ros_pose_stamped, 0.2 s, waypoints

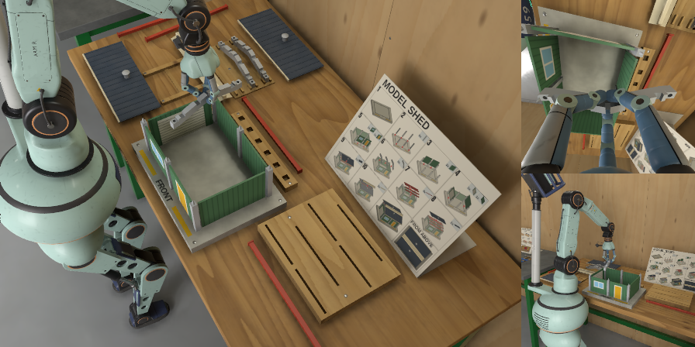R 338 -92 202, 2 -5 -100, 95 -32 4, 8, tips 0 -10 144, 6 0 145, -17 8 147. Base. Camera -35 -1023 1218, 30 51 -81, 87 -50 0
pose: {position: {x: 0.3379, y: -0.0916, z: 0.2018}, orientation: {x: 0.813, y: 0.581, z: -0.008, w: 0.028}}
gripper: {position: 0.0075}
thumb: {thumb_x: 0.0000, thumb_y: -0.0104, thumb_z: 0.1439}
index: {index_x: 0.0060, index_y: 0.0002, index_z: 0.1449}
middle: {middle_x: -0.0170, middle_y: 0.0084, middle_z: 0.1469}
base: {forward: 0.0000, left: 0.0000, turn_left: 0.000}

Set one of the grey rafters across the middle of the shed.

pose: {position: {x: 0.3137, y: -0.1299, z: 0.2018}, orientation: {x: 0.851, y: 0.523, z: -0.018, w: 0.031}}
gripper: {position: 0.0003}
thumb: {thumb_x: 0.0000, thumb_y: 0.0005, thumb_z: 0.1381}
index: {index_x: -0.0140, index_y: 0.0011, index_z: 0.1348}
middle: {middle_x: 0.0080, middle_y: -0.0076, middle_z: 0.1299}
base: {forward: -0.0001, left: -0.0001, turn_left: 0.000}
